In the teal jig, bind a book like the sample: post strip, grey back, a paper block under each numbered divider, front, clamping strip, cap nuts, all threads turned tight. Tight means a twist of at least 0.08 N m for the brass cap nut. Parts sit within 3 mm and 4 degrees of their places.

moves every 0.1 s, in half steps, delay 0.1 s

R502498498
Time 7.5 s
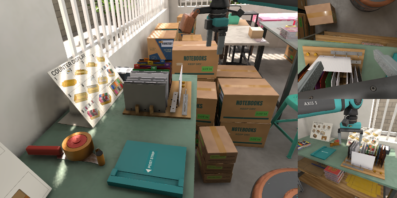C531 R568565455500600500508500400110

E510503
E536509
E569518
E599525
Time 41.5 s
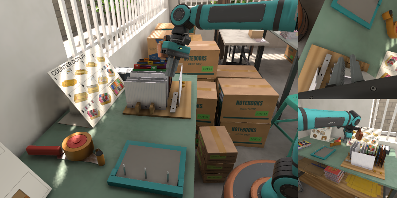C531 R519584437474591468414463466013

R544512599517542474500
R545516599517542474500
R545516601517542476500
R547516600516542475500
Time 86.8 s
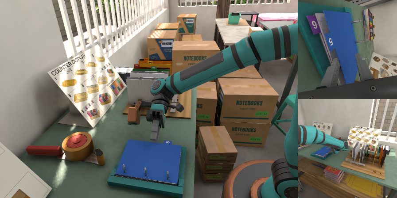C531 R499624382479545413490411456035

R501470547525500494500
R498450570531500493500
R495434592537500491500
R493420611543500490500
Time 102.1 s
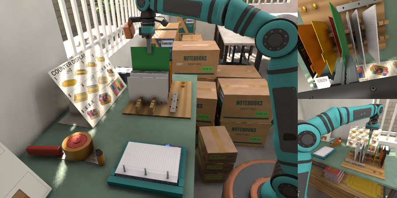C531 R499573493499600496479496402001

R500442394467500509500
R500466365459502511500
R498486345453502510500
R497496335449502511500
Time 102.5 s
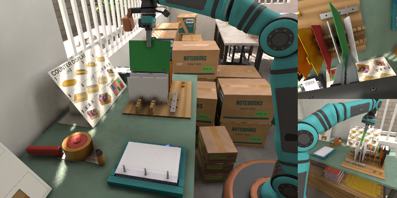C531 R499564477495598480480479404001

R498500331447500511500
R500502330447500512500
R500510332447500512500
R499520336449502511500
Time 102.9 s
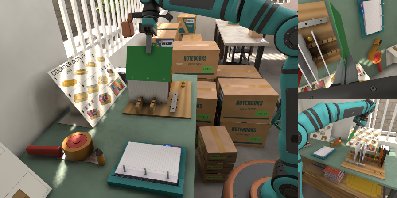C531 R498565451490589455481454413001

R500540347451502511500
R499556355453502510500
R499572363455502510500
R499584367457502510500
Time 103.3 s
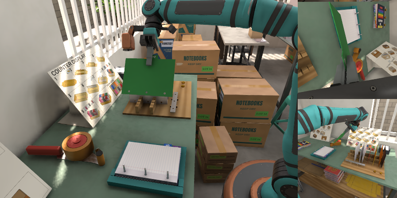C531 R498571428485574434484432428001

R500590371459502509500
R500594373459502509500
R500596375461502509500
R500596375461502509500
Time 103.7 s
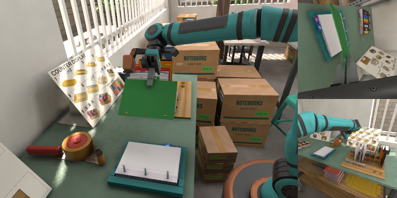C531 R497584408481557420487418445001

R502594374461502509500
R503594378461502509500
R501594389465502508500
R503592405469502507500
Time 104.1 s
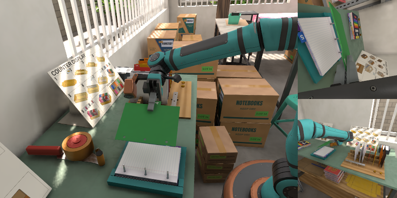C531 R497599389479538410491407463001

R502582428477502505500
R502570448482500504500
R503546468
hold
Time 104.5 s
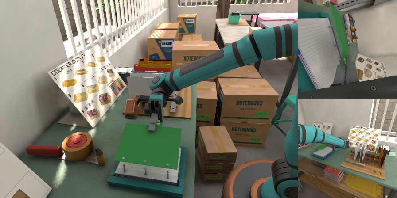C531 R497611378477525406494403475001

hold
hold
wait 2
R500500500
R500504500
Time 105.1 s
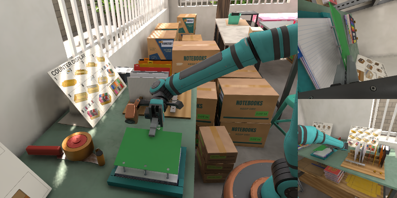C531 R497614377478524406494403477001

R500510500
R500514500
R502518500
R502522500
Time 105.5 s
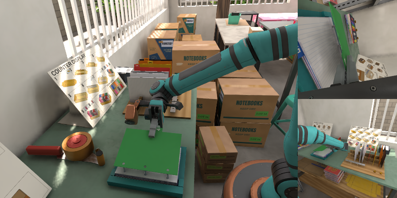C531 R497615377478524406494403477001

R501526498
R501528498
R501528498
R502524500
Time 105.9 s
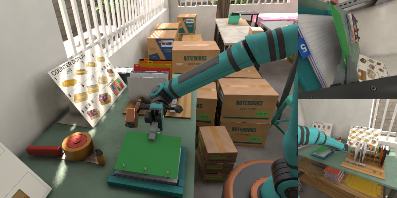C531 R497619377478524406494403477001

hold
hold
hold
hold
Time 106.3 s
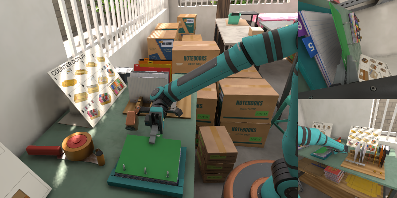C531 R497622377478524406494403477001

R502498500500502500534
hold
hold
hold
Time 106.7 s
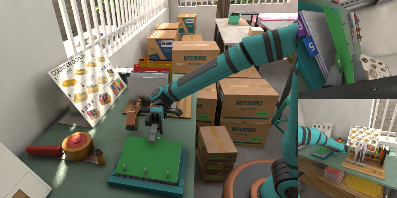C531 R497622377477524406494403477032

R502498500502500500500
R503498505508500498500
R506498515514500499500
R509500527522500497500
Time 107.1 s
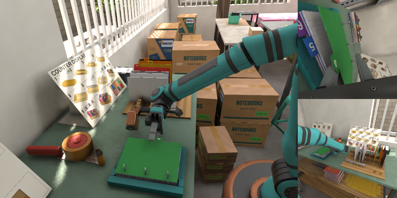C531 R497622378477525406494403476035

R511500534527500493500
R511502538531500492500
R512500540533500492500
R511500536531500492500
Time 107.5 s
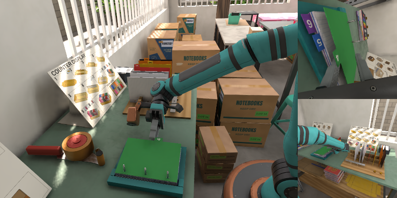C531 R498623382478537410491407464035

R509498535527500493478
R506492542525498494500
R501482555526498496500
R498470577532498494500
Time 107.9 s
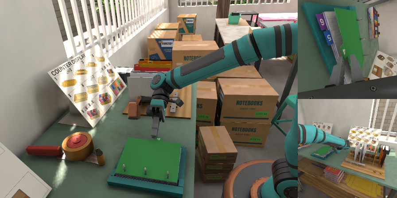C531 R499623388480551416488414450013

R494458596537500493500
R495450616545500489500
R493446629549500489500
R493442635551498488500
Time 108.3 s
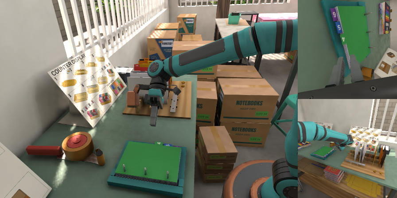C531 R498618402482566427485425436013

R494440639553498488500
R493440639553498488500
R493440639553498488500
R493438641553498488500
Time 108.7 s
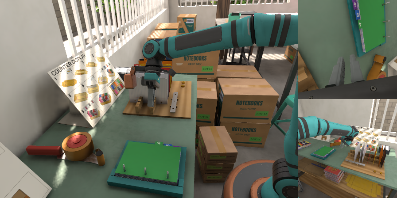C531 R497609423488584447481446418013

R493436643553498488500
R493436641553498488500
R492440639553498488500
R493450626547498490500
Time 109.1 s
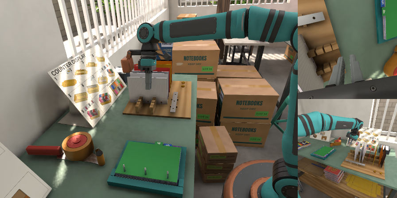C531 R496600445494596472479471407013

R495466610541500491500
R497486582531500493500
R500500557523500495500
R501506533
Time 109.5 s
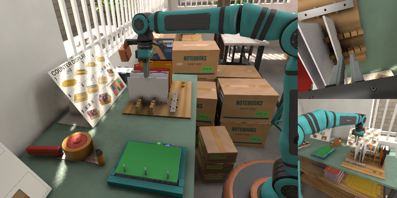C531 R494594463499600494479494402013

hold
hold
hold
hold
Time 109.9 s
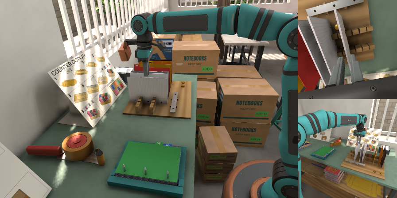C531 R494595468500600500479500402013

R502510498
R500524498
R500536498
R500540498
R502542498
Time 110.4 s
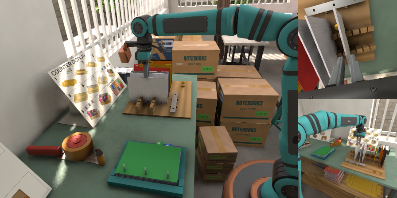C531 R494598468500600500479500402013

R503538497
R504526499
R504514499
hold
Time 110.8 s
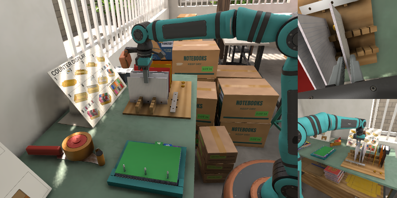C531 R494605468500600500479500402013

R502498498500500500487
hold
hold
hold
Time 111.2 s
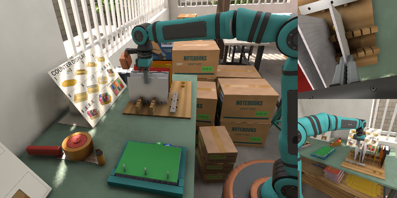C531 R494605468500600500479500402003

R502494498
R502480498
R502460498
R503432495
R502412489497500503500
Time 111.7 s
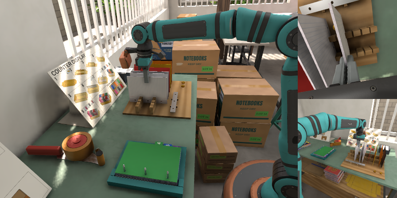C531 R494604468500600500479500402004

R503404475491500504500
R503408456482500504500
R504426432471500506500
R504446413463500508500
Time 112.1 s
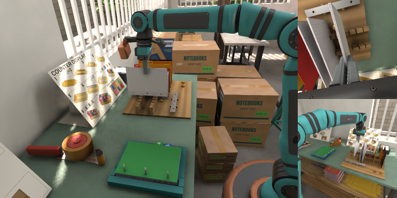C531 R494590465499600496479496402004

R506464394457500509500
R506472384451500510500
R507476378449502511500
R507478378448502513500
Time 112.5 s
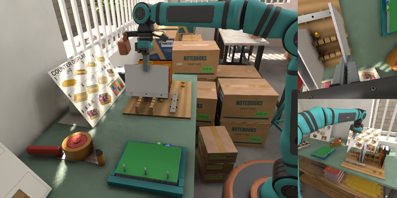C531 R494584451495597476480476405004

R506482378448502513500
R506488378447500512500
R506502378447500512500
R506520378447500512500
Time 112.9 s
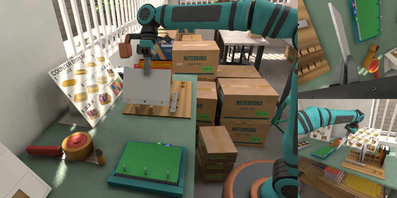C531 R495581432488586451482450416004

R506544378447502512500
R506564378449502511500
R506580380449502511500
R507590382449502511500
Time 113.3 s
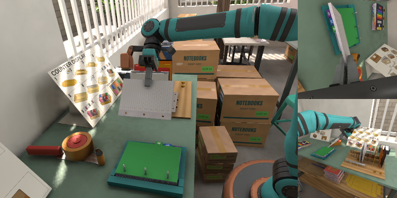C531 R495586413484569429485428433004

R508592381447502512500
R509592383449502511500
R509590387451502511500
R509584395453502511500
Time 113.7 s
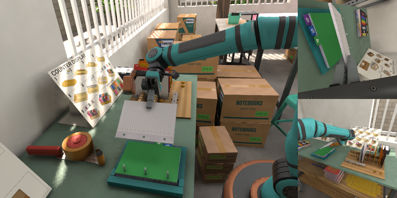C531 R496600395480546414490411455004

R508574408459502509500
R506560427467502508500
R505540452
R504520474488500503500
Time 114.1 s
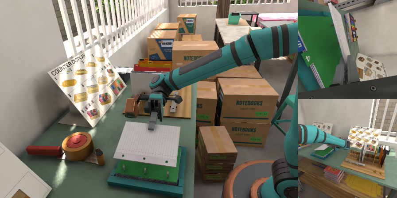C531 R497612381477524406495403476004

hold
hold
hold
hold
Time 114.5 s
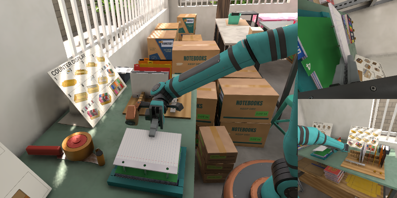C531 R497615378477519405496402481004

R501502498
R501504498
R501510498
R501512498
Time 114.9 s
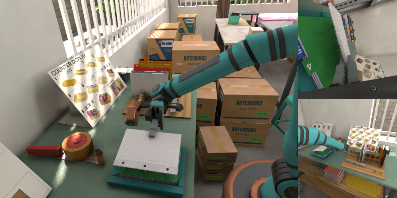C531 R497615378477519405496402481004

R501518498
R501522498
R501526498
R501526498
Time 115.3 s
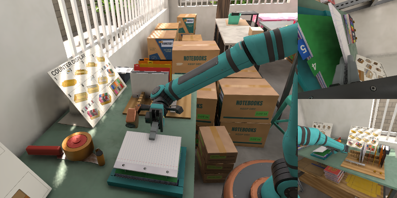C531 R497619377477519405496402481004

R502524500
R502520500
hold
hold
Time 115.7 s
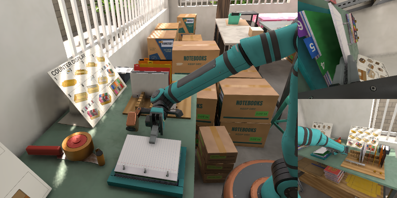C531 R497623377477519405496402481004

R503500497
hold
hold
hold
R502498500500500500516
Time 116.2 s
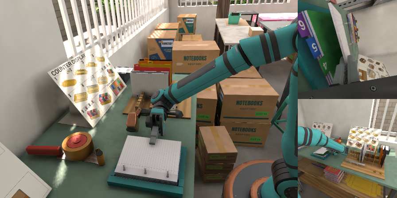C531 R497623377477519405496402481004

hold
hold
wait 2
R503498503506500499500
R505498511512500497500
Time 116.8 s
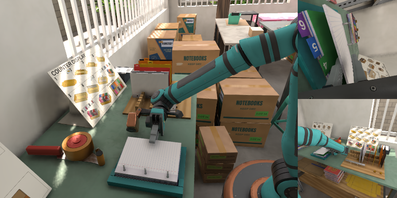C531 R497623377477519405495402481020

R507500519521500495500
R508500525527500493500
R509500527531500492500
R509500529533500492500
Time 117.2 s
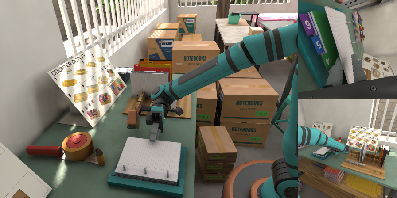C531 R498624380478530407493405471020

R509502527531500492500
R509498527528500495493
R507490535522500497500
R506480550519500495500
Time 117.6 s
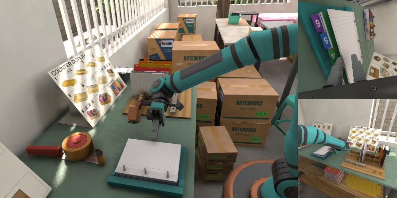C531 R499624385479545413490411456012

R506468575521500495500
R505456596525500494500
R505446614527498493500
R506440626532498494500
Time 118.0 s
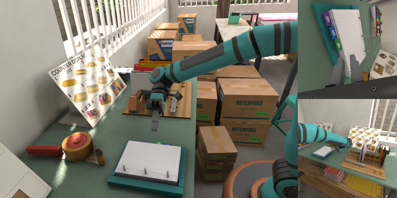C531 R499619396480555419487417446013

R506438634532498494500
R507438636533500492500
R507436638533500492500
R507436638533500492500
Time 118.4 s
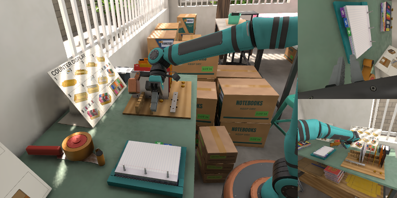C531 R500610417483568429485427433013

R508436640533498492500
R508438642533498492500
R508444642535498492500
R508450644535500492500
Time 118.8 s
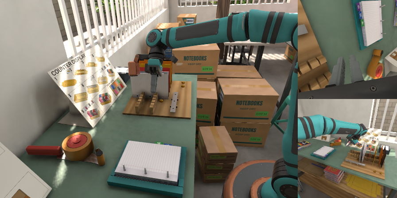C531 R501601439486580442482440422013

R509456648535500492500
R507464650535498492500
R506470654537498492500
R508474654537498492500
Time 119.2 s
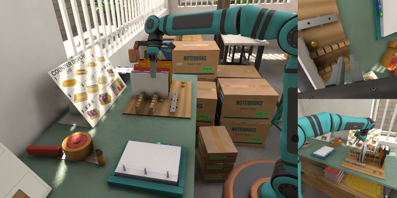C531 R502595462490590458480456412013

R508474654537498492500
R509474654537498492500
R507476654537498492500
R508478652537500492500
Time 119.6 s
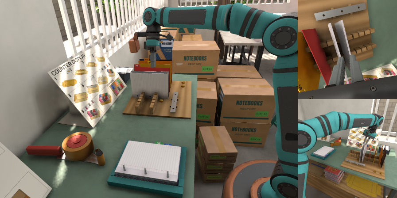C531 R503591486494597475480475405013

R507486638533500493500
R507496617529498494500
R505508589521498495500
R503518561516498497500
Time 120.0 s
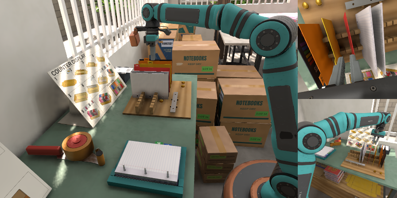C531 R504589507498600492479492403013

R501514535
hold
hold
hold
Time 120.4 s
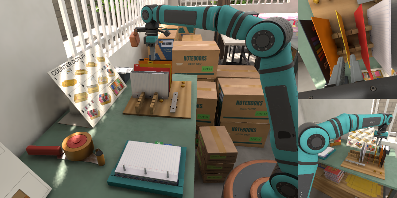C531 R504591513499600497480497402013

hold
R502514498
R502532498
R502550498
R501560496
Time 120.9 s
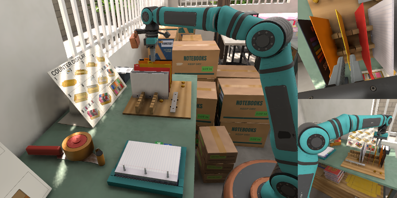C531 R504594513499600497480497402013

R501560496
R501552496
R502534498
R502518498
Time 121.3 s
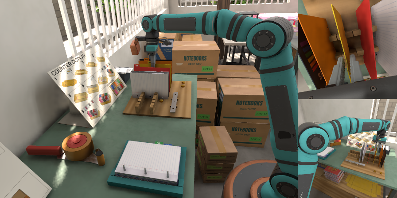C531 R504604513499600497480497402013

hold
R502500498502502500487
hold
hold
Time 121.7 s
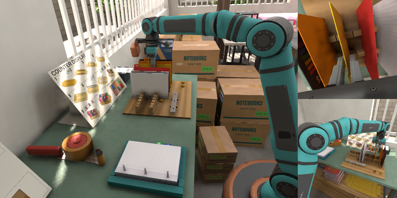C531 R503606513500600497479497402013

R502496500500500500500
hold
hold
hold
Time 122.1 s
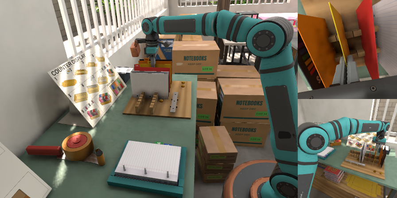C531 R503606513500600498479498402001

hold
R502494498
R502478498
R502458498
R504428499
R504404499
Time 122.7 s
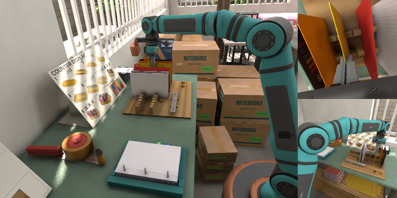C531 R503603513500600498479498402001

R504378499
R502362498
R502352498
R501350496
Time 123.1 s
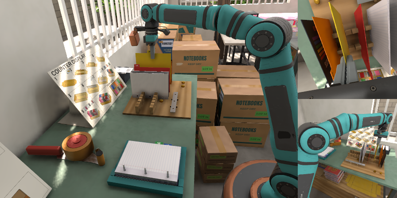C531 R504587513500600498479498402001

R503362485496500501500
R502378471492500502500
R500412445486500503500
R499446420478500505500
